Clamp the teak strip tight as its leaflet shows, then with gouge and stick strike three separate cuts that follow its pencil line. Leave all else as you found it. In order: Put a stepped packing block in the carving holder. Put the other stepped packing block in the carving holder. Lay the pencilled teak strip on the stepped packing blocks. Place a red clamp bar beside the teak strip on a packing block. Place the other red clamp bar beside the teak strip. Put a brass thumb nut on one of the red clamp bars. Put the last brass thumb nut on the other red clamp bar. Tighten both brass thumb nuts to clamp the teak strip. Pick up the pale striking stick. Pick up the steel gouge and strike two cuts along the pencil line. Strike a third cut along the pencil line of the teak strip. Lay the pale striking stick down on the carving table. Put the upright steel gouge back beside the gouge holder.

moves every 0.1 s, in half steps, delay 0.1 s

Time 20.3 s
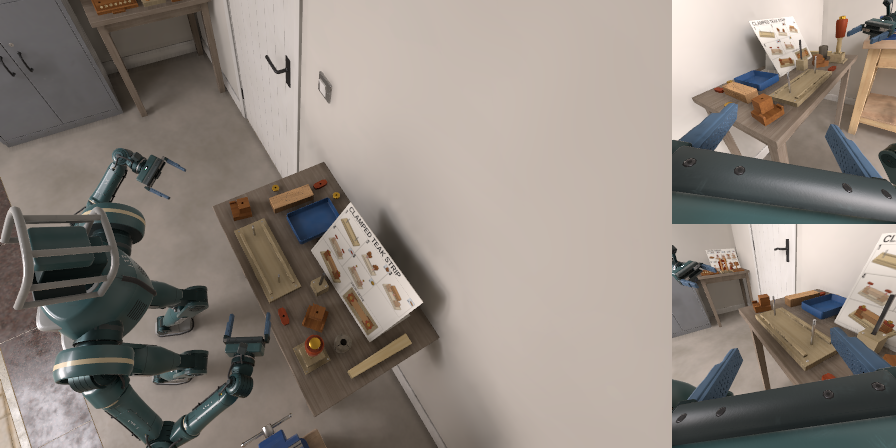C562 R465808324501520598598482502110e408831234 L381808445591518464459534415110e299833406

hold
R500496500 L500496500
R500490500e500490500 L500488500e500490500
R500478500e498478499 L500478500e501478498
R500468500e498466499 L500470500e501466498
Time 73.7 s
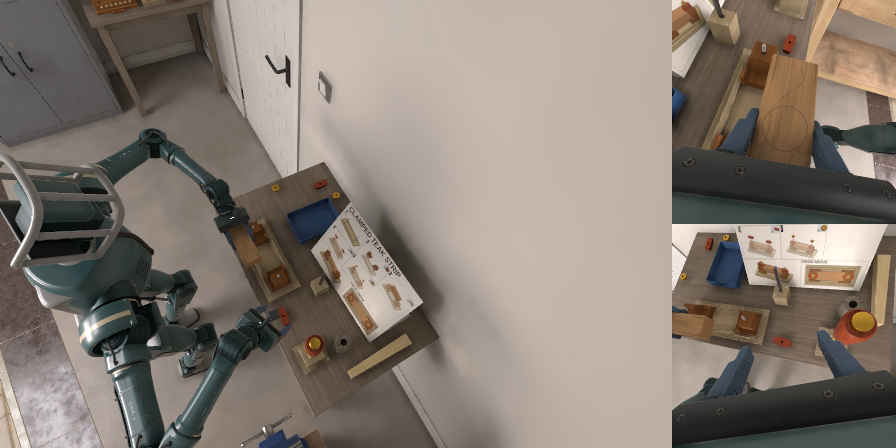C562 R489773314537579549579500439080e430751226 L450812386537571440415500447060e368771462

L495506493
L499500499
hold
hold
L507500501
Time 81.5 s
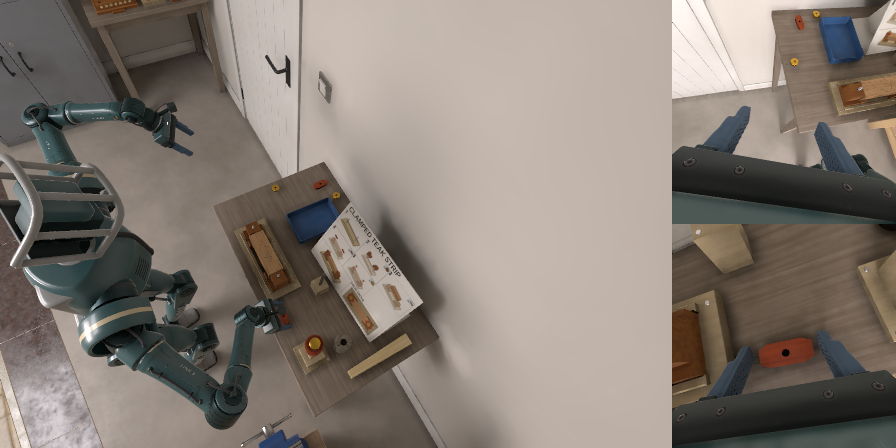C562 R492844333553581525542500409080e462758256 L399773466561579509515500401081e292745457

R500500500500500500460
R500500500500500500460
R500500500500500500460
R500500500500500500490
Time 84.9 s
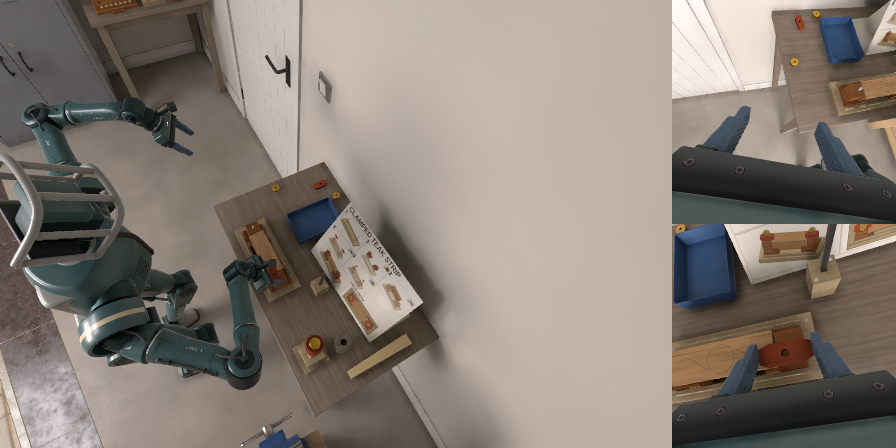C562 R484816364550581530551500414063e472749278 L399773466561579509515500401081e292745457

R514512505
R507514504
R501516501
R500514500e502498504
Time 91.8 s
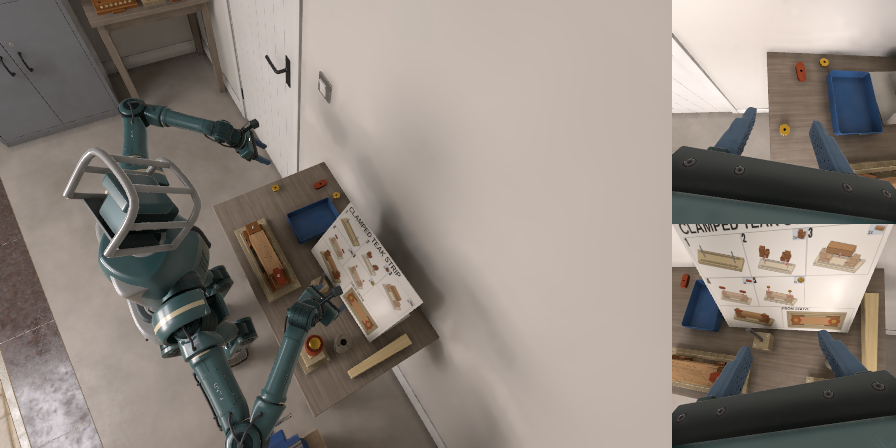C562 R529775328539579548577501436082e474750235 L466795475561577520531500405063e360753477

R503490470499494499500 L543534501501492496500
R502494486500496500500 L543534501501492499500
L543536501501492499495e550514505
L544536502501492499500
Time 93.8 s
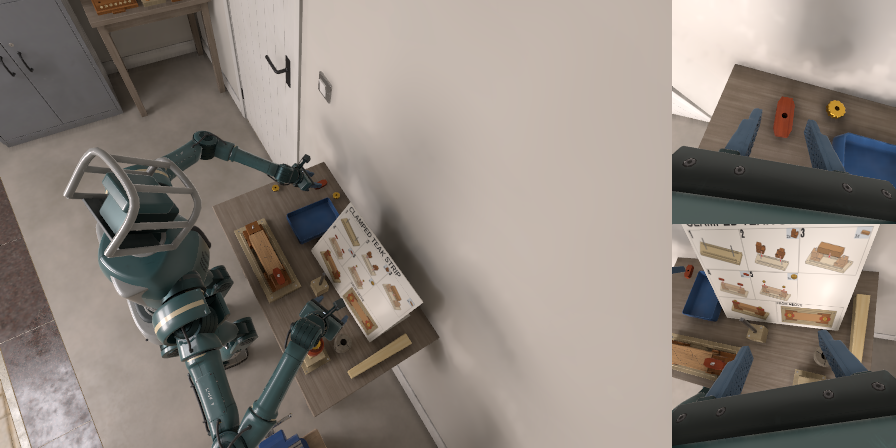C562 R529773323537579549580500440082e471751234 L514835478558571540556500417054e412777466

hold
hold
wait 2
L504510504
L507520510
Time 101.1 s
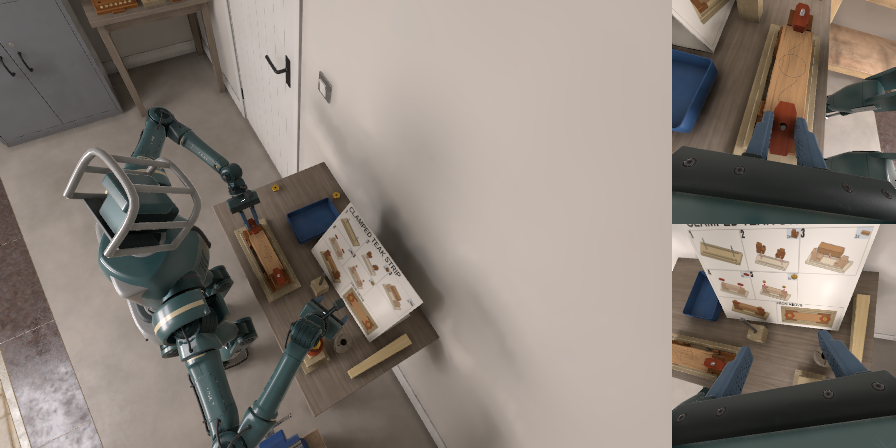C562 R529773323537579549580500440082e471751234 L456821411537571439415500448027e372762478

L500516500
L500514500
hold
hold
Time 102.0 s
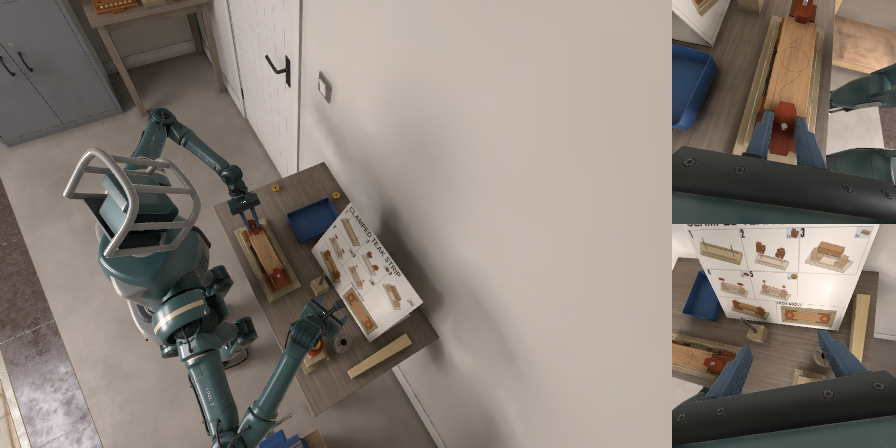C562 R529773323537579549580500440082e471751234 L456823411535574443415501448027e374762478

L500498500487500493500
L500498500498500479500
L500502500504500490500e494494500
L501506499506500505500
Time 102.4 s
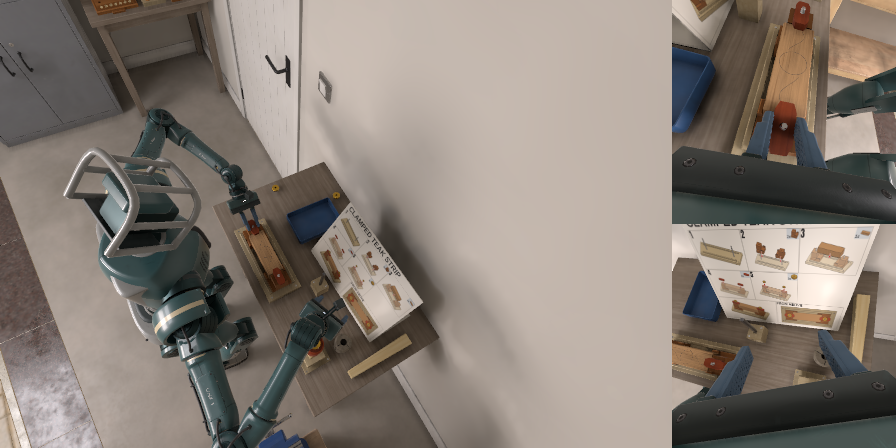C562 R529773323537579549580500440082e471751234 L456823411540568438415503448027e371762478

L503506500505500510500
L500502500502500504500
hold
hold
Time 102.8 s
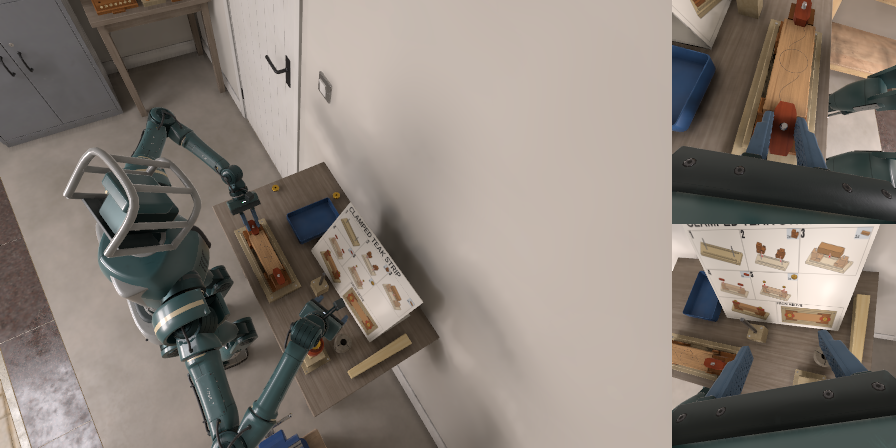C562 R529773323537579549580500440082e471751234 L456823411537571440415500448027e373762478

L500504500500500500519
hold
hold
L500500500
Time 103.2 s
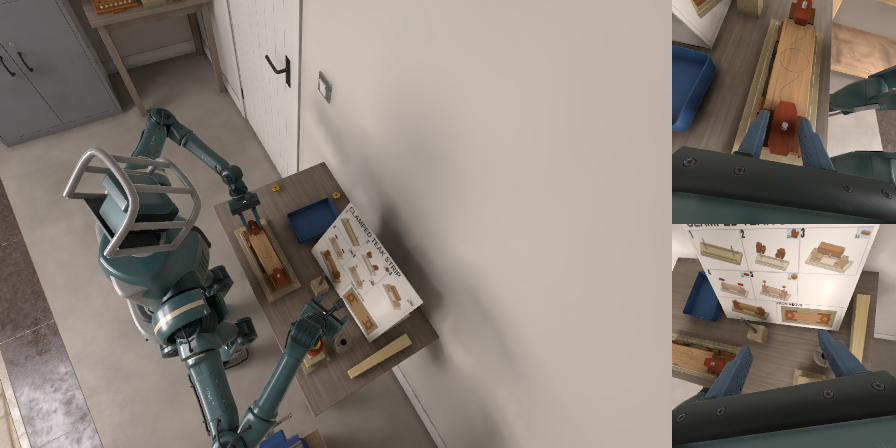C562 R529773323537579549580500440082e471751234 L456824411537570439415500448046e373762478

L500498500
L500490500
L501482501
L503476508503496503500
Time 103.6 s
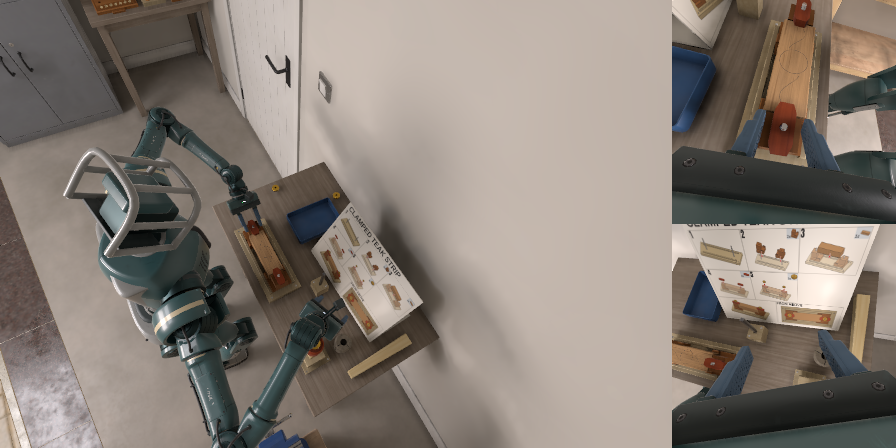C562 R529773323537579549580500440082e471751234 L456821411537571440414500448046e373761478

L506474520504490504503
L511480532509484505500
L513486542512478508500
L515496552515472511500
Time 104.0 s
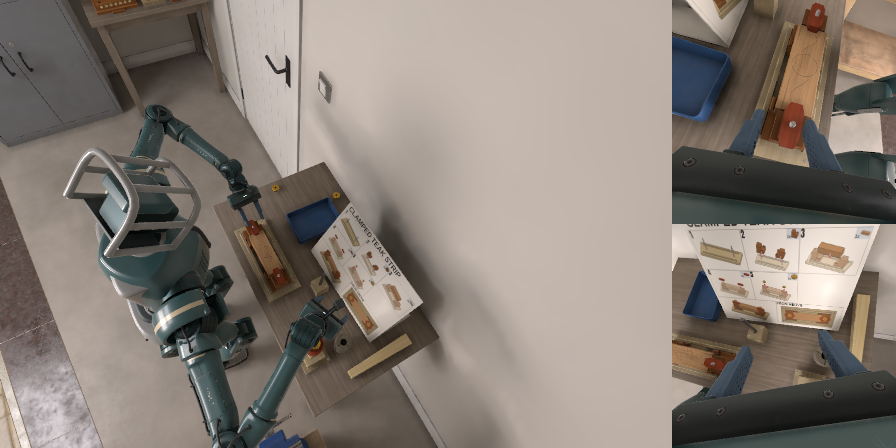C562 R529773323537579549580500440082e471751234 L458817417540576448421500439049e371758479

L517502559515470514503
L517506562515470514500
L518506560513468515500
L517508562513468515500
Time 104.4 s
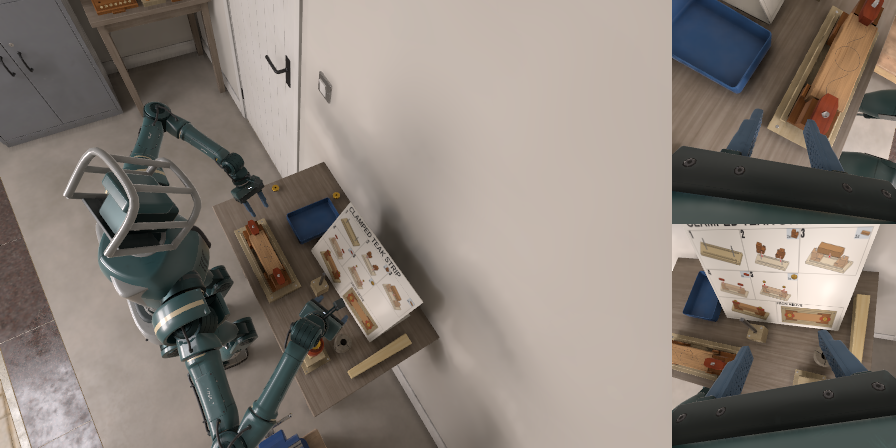C562 R529773323537579549580500440082e471751234 L461818430541585466437499422052e372756479

L515508560512470516503
L515510560512468516500e526488502
L515510560511468518500
L514512559509470519500
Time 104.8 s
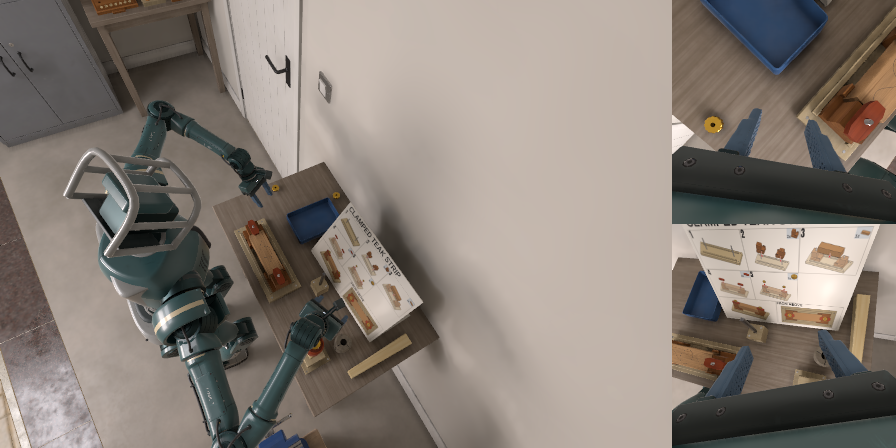C562 R529773323537579549580500440082e471751234 L465820443535592483457499410055e377754479

L512516555509470519500
L512520555508468518500
L511524553506468520503
L509528549504470520500
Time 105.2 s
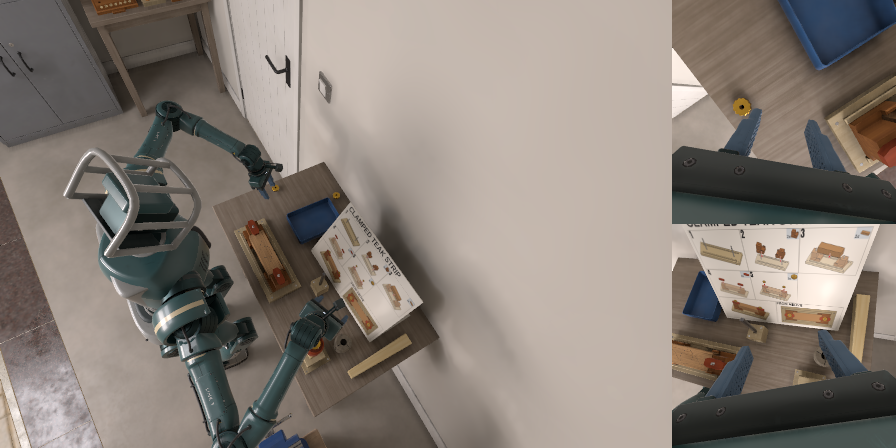C562 R529773323537579549580500440082e471751234 L467824455524597495480499402058e384754479

L509532546504470520500
L508536545504468520500
L506536541502470518500
L506532535501474517500
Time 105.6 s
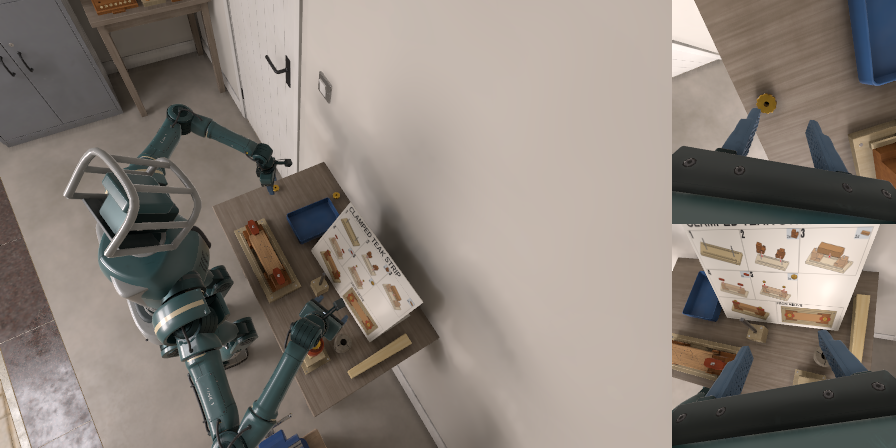C562 R529773323537579549580500440082e471751234 L469832465509600500503500400058e393757478

L505528529499478516500
L502520521500484511500
L502514513502488507500
L502506507
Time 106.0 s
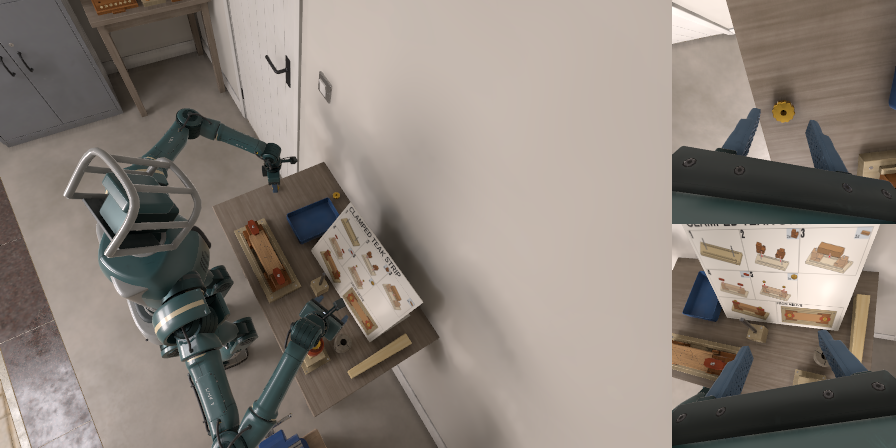C562 R529773323537579549580500440082e471751234 L470837470500600500517500401058e399759476

hold
hold
L501508499
L500518497
L499528499
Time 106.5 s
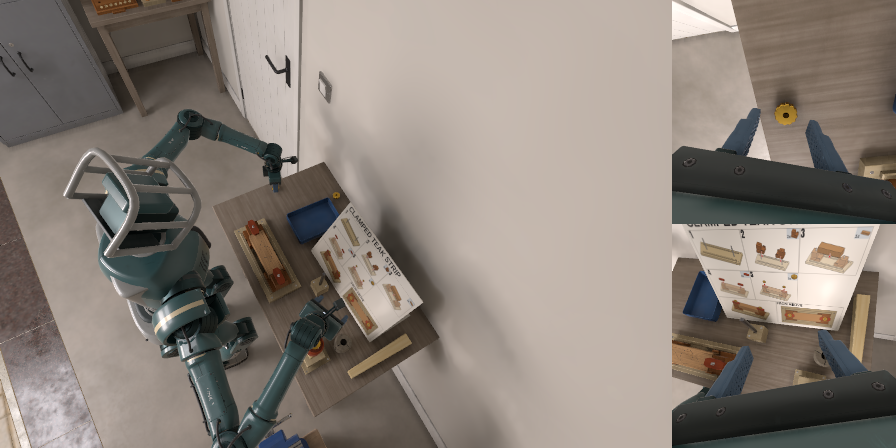C562 R529773323537579549580500440082e471751234 L470838470500600501517501401058e399760476

L500530500
L500524500
L500516500
hold
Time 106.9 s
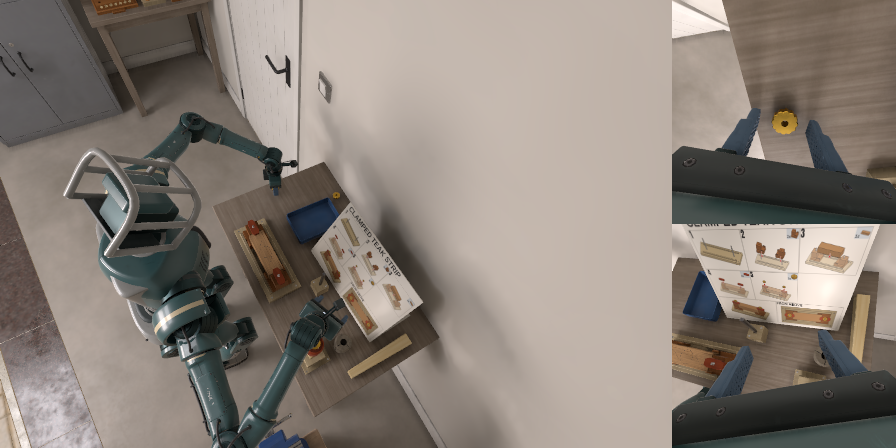C562 R529773323537579549580500440082e471751234 L470844470500600500517500401058e400762475

hold
L500500500500500500460
L500500500500500500460
L500500500500500500460
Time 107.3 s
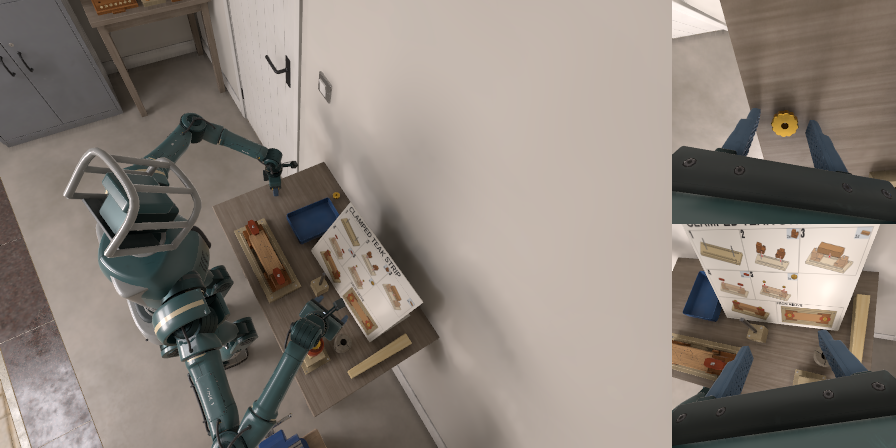C562 R529773323537579549580500440082e471751234 L470844470500600501517501401050e400762475

L500500500500500500460
L500500500500500500464
hold
hold
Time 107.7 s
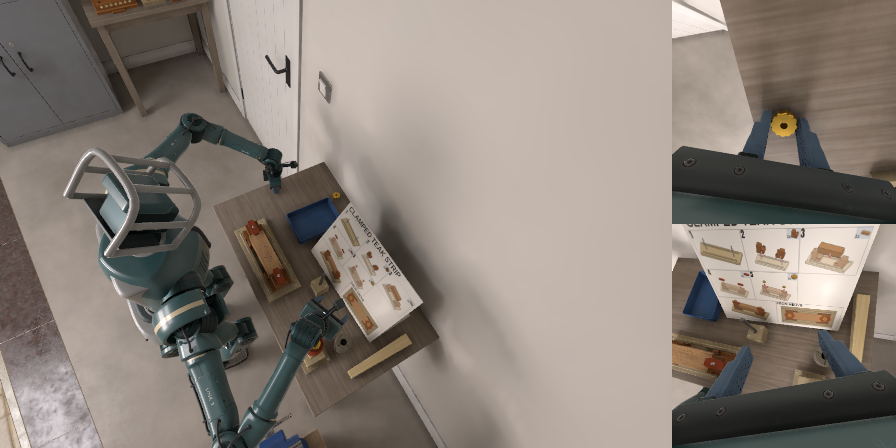C562 R529773323537579549580500440082e471751234 L470844470500600501517501401031e400762475

hold
L500492500
L499484499
L498468493
L495452485
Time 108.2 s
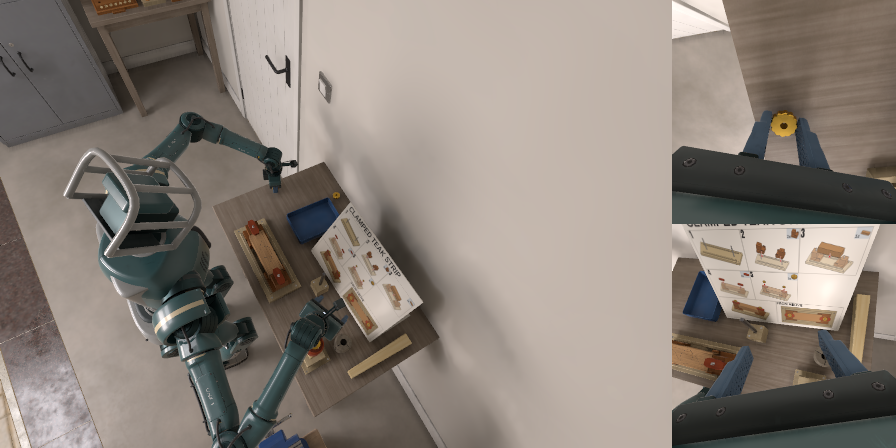C562 R529773323537579549580500440082e471751234 L469841469500600501517501401031e399761476

L490436472e483464509
L486422460
L479416446
L476418434
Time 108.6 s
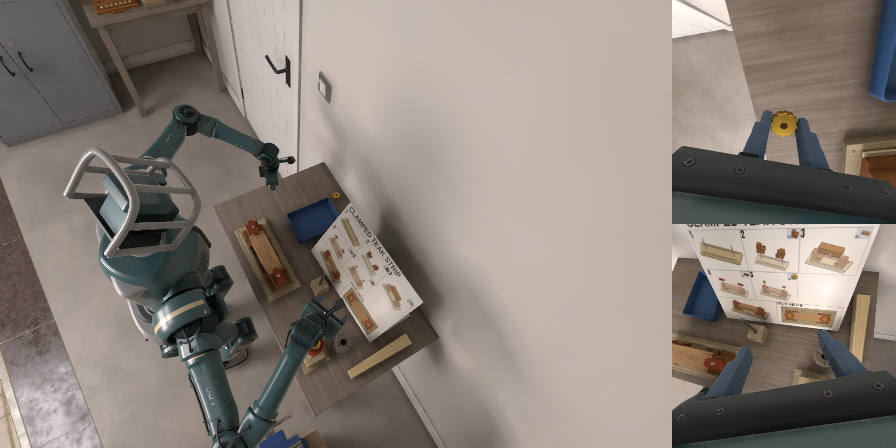C562 R529773323537579549580500440082e471751234 L467824461500600501517501401031e395753477

L471430425
L467444415
L465464405
L465482400
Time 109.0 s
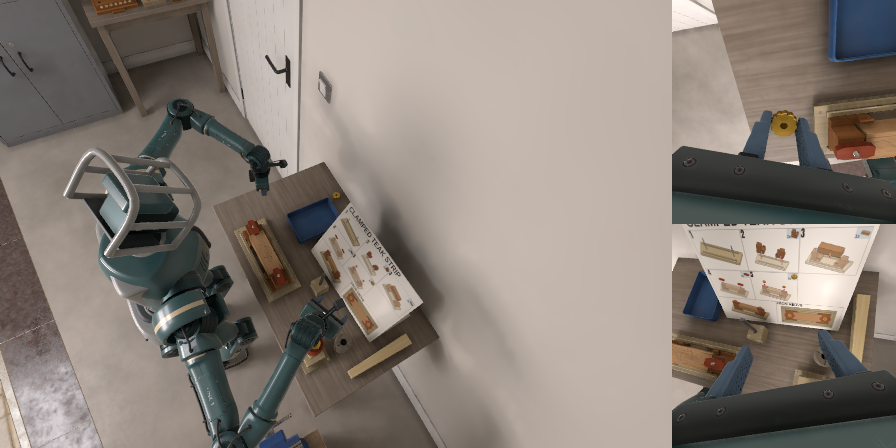C562 R529773323537579549580500440082e471751234 L460812443500600501517501401031e395749478

L463500395499500499500
L463514398e536502490
L465522408
L471522422
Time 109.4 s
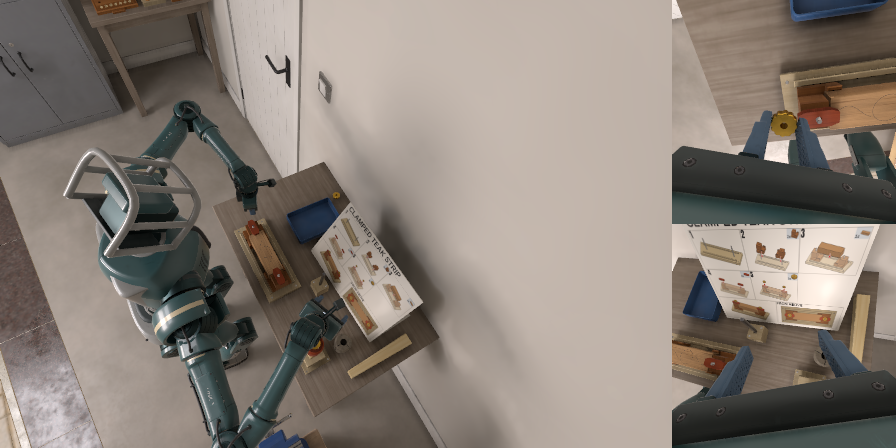C562 R529773323537579549580500440082e471751234 L452814421500600501517501401031e402749476

L479518443
L487512464
L494506483
hold
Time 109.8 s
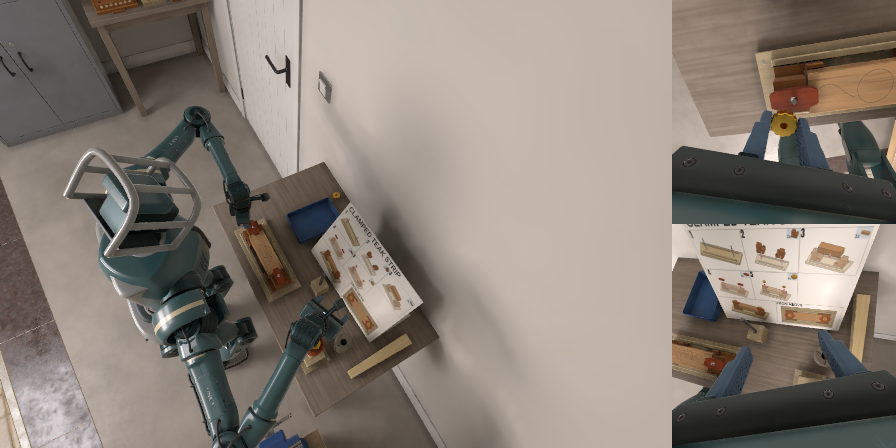C562 R529773323537579549580500440082e471751234 L449817412500600501517501401031e408752474

L500500500
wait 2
L507500498
L514500499
L520502499
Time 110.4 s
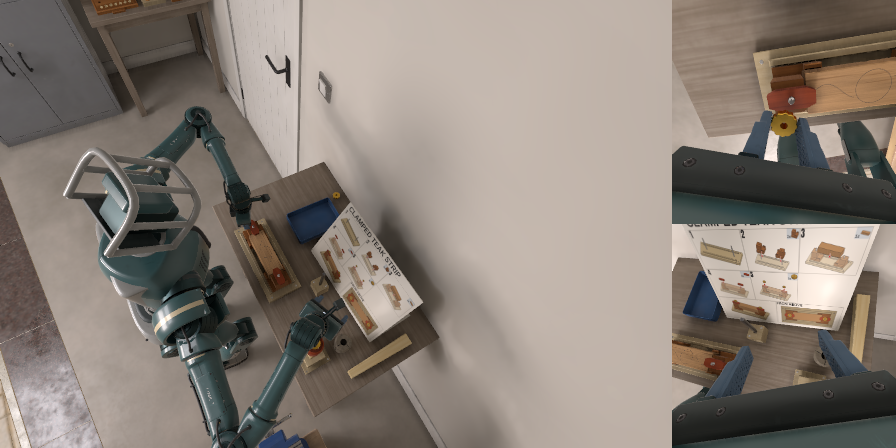C562 R529773323537579549580500440082e471751234 L450817412500600500517500401031e409752473

L521504498
L520506496
L515506498
L508508500
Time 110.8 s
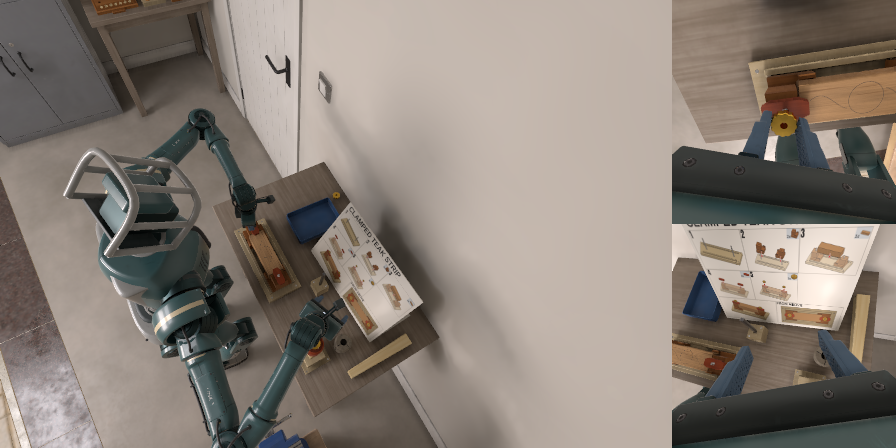C562 R529773323537579549580500440082e471751234 L454818411500600500517500401031e412753472

L503510500
L500510500
L499508501
L499506499
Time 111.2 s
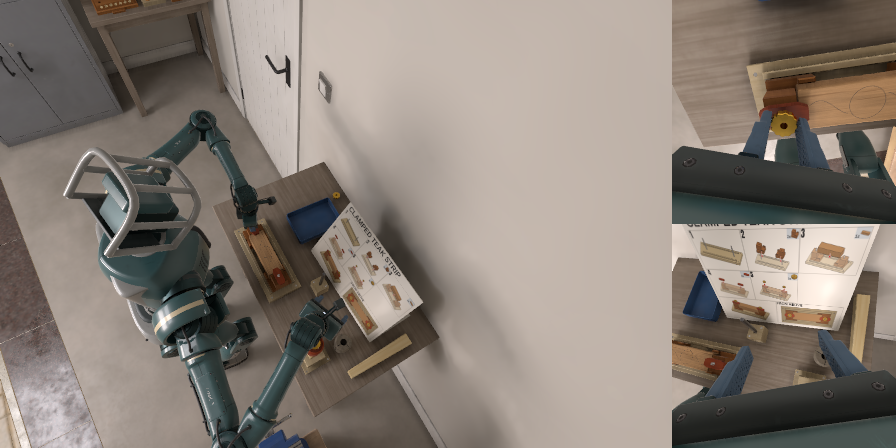C562 R529773323537579549580500440082e471751234 L455820412500600501517501401031e412754472

L499506499
hold
hold
L499508499499500501518
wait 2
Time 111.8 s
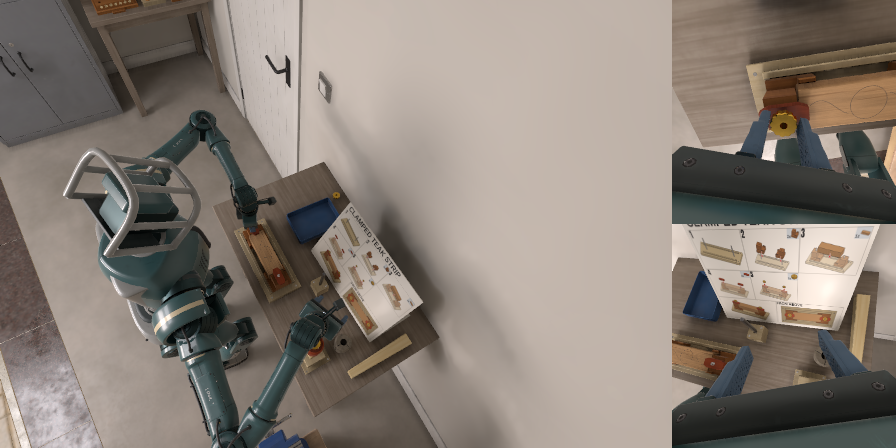C562 R529773323537579549580500440082e471751234 L454821411499600500517500401043e412755472

hold
hold
hold
L501494501
L501486501
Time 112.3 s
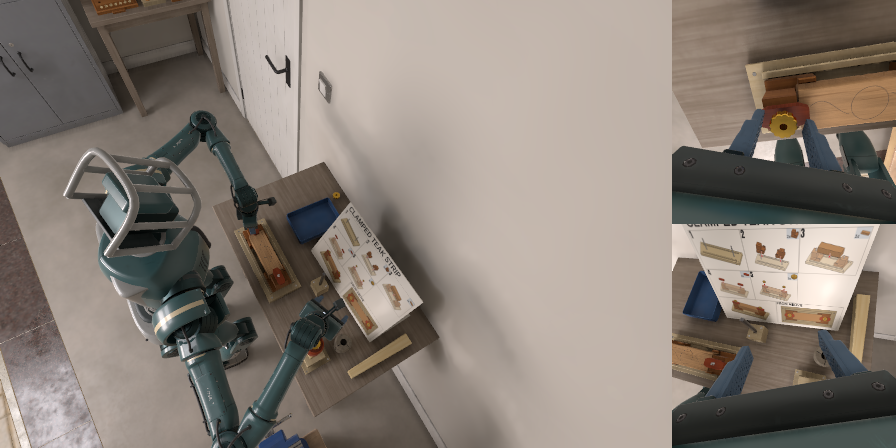C562 R529773323537579549580500440082e471751234 L454821412500600500517500401049e412754472

L510478507501498496500
L526474516501496493500
L545472528502492489503
L567472540504490484500
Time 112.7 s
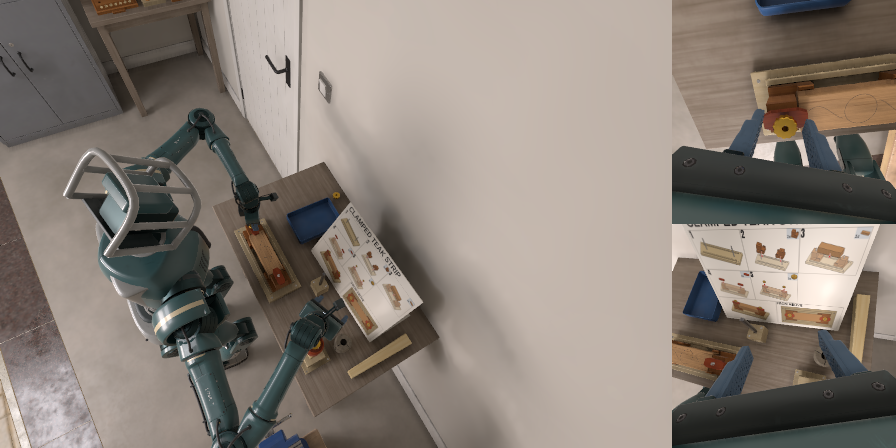C562 R529773323537579549580500440082e471751234 L460815415505600501520500402052e411752472

L583476549505488480500e504480498
L592482557508484477500
L599486561507484474500
L599490561506484476500
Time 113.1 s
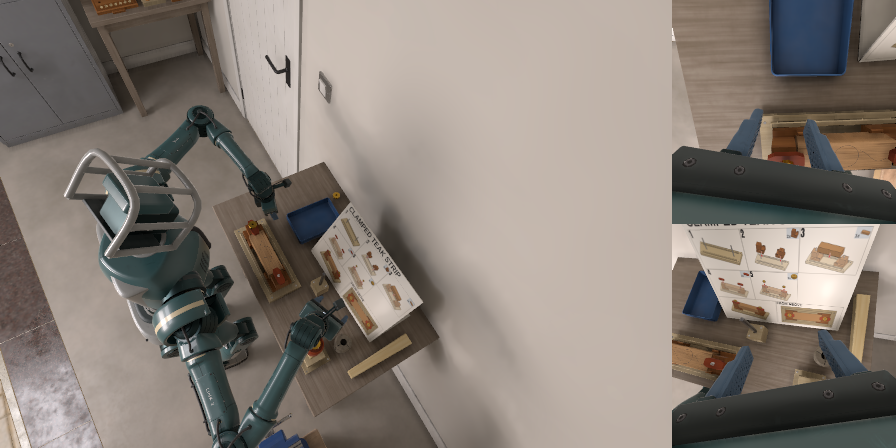C562 R529773323537579549580500440082e471751234 L480811427521598507531500405052e412749472

L597496563509484476504
L597500563510484474500
L596508561510484477503
L593520558510484477500e532514480
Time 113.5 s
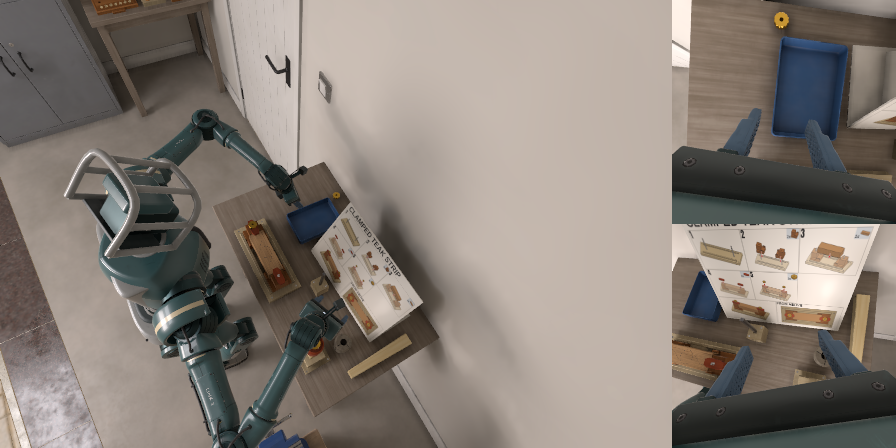C562 R529773323537579549580500440082e471751234 L500811441535592517543500410057e417751469

L593534558512484475500e536518476
L586546554513484477500e537530472
L580558552513484477500
L577564549515484475500
